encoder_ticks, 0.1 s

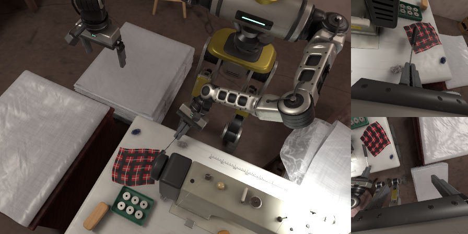R joints -26 116 35 102 114 -91 26, 393 -376 320, 0 0 -100, 0 -100 0, 110. L joints 84 -1 -123 101 -154 65 -60, 427 -94 56, 65 -27 -71, -26 -96 12, 3. Torso joints 402. Camera 802 13 926, -45 -15 -88, -41 91 5
1756,3369,2441,3211,3347,1014,2341,110,3007,2039,649,3197,295,2792,1362,3,402

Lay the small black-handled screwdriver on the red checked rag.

1756,3369,2441,3211,3347,1013,2341,110,3015,1973,644,3037,368,2678,1234,0,402
